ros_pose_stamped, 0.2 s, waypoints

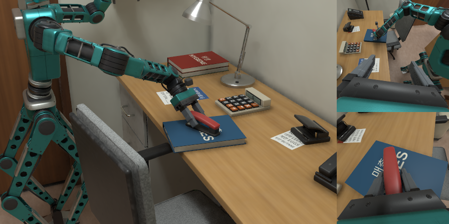R 528 -487 797, 31 -65 -69, -91 -42 0, 46. L 425 37 1170, -15 -75 -64, -96 26 -7, 94. Camera -98 -1781 1522, 33 84 -43, 93 -37 -2
right_pose: {position: {x: 0.5281, y: -0.4870, z: 0.7972}, orientation: {x: 0.776, y: -0.495, z: 0.331, w: 0.210}}
right_gripper: {position: 0.0462}
left_pose: {position: {x: 0.4249, y: 0.0366, z: 1.1702}, orientation: {x: 0.539, y: -0.727, z: 0.285, w: 0.315}}
left_gripper: {position: 0.0940}

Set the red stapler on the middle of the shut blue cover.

right_pose: {position: {x: 0.5279, y: -0.4873, z: 0.7969}, orientation: {x: 0.776, y: -0.495, z: 0.331, w: 0.210}}
right_gripper: {position: 0.0664}
left_pose: {position: {x: 0.4250, y: 0.0366, z: 1.1700}, orientation: {x: 0.539, y: -0.727, z: 0.285, w: 0.316}}
